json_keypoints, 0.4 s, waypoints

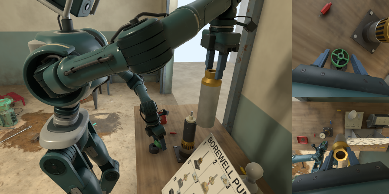R 509 -209 451, 0 0 -100, 25 -97 0, 40. L 385 -19 26, 27 0 -96, 38 -92 11, 68. Base. Camera 268 -746 633, 6 90 -44, 100 -6 1
{"right": {"points": [509.3, -208.5, 570.9, 501.2, -179.7, 450.9, 516.3, -237.6, 450.9]}, "left": {"points": [352.4, -19.1, 142.0, 401.4, -59.8, 31.2, 367.8, 20.9, 21.6]}, "base": [0.0, 0.0, 0.000]}

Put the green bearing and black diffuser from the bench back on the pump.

{"right": {"points": [508.4, -208.1, 574.4, 505.3, -198.4, 454.4, 510.5, -218.2, 454.4]}, "left": {"points": [352.0, -19.1, 142.3, 393.3, -40.9, 29.3, 375.5, 1.8, 24.2]}, "base": [0.1, -0.1, -0.001]}
